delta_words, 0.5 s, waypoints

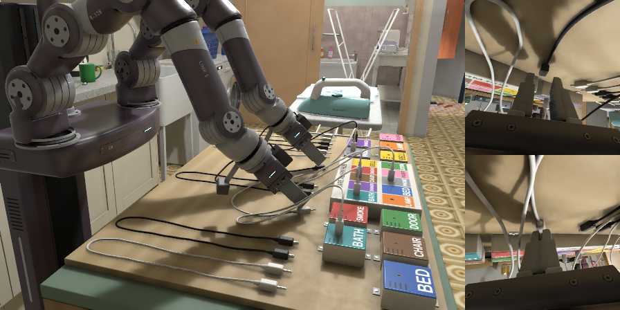R 134 343 737, 69 71 16, -23 0 97, 3. L 214 340 980, 68 71 16, -23 0 97, 26. Base. Camera 390, 0 32 95, 100 0 0

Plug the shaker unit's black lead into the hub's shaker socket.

R left 1 down 7 away 1 tipaway 0 open 19 L right 1 down 21 away 1 tipaway 0 B500500500
